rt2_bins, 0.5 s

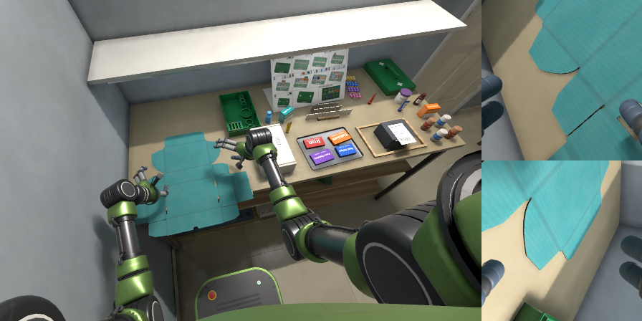R 643 -77 901, 52 65 -56, 19 55 81, 94, tips 0 -56 145, 12 55 146, -12 55 146. L 577 228 897, 77 -3 -63, -51 -61 -60, 95, tips 0 57 145, 12 -55 146, -12 -55 146. Base. Head -13 58. Camera 100 -15 1706, 51 -12 -85, -23 -97 0

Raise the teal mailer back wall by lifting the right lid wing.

0 150 135 118 145 66 185 64 128 128 128 128 128 128 128 128 128 64 77 111 48 101 185 63 128 128 128 128 128 128 128 128 128 128 128 128 128 128
